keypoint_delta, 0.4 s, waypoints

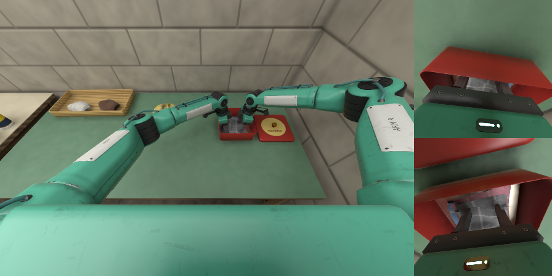R 199 638 542, -16 99 1, 0 1 -100, 56. L 113 639 538, 27 96 0, 0 0 100, 56. Base. Head 0 54. Camera 666, 0 82 58, 100 0 0

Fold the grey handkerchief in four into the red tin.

R493500500 L499502500500500500500500500 B500501500
